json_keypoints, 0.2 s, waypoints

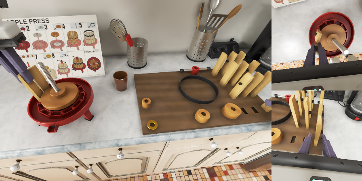R 463 -542 64, 78 10 -61, 12 -99 -1, 34. L 462 369 183, 0 0 -100, 11 -99 0, 11. Base. Head 1 46. Camera 150 1 456, 69 1 -72, 1 -100 0
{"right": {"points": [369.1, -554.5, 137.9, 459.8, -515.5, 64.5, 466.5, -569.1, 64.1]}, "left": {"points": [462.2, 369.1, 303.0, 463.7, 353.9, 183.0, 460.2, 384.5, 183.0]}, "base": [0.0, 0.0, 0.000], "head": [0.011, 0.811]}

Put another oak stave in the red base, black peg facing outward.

{"right": {"points": [374.2, -553.7, 134.5, 467.2, -531.8, 61.2, 469.7, -551.7, 61.1]}, "left": {"points": [462.0, 369.2, 296.5, 463.0, 359.3, 176.5, 460.8, 379.2, 176.5]}, "head": [0.010, 0.809]}
